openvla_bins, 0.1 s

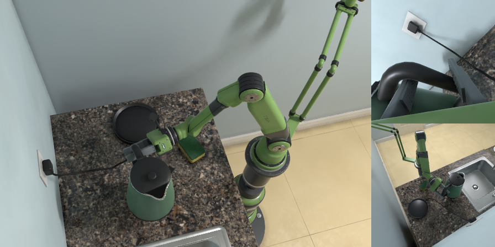R -187 102 1280, -90 40 -19, -30 -24 92, 58. Camera 1377, 7 -50 -86

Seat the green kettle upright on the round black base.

129 113 128 128 132 134 127
